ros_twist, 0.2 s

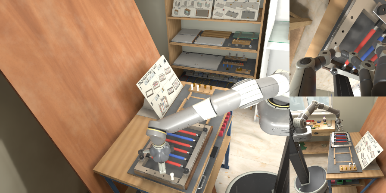R 627 351 982, 2 -12 -99, 26 -96 12, 10, tips 0 -17 175, 30 96 176, 0 16 177, -30 95 176. Base. Camera 372 1226 2060, 26 -78 -58, -97 -23 -12

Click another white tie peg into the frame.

twist: {linear: {x: 0.002, y: 0.012, z: -0.050}, angular: {x: 0.00, y: 0.00, z: 0.00}}
gripper: {position: 0.000}
thumb: {thumb_x: 0.000, thumb_y: 0.000, thumb_z: 0.000}
index: {index_x: 0.000, index_y: 0.000, index_z: 0.000}
middle: {middle_x: 0.000, middle_y: 0.000, middle_z: 0.000}
ring: {ring_x: 0.000, ring_y: 0.000, ring_z: 0.000}
cmd_vel: {linear: {x: 0.000, y: 0.000}, angular: {z: 0.00}}
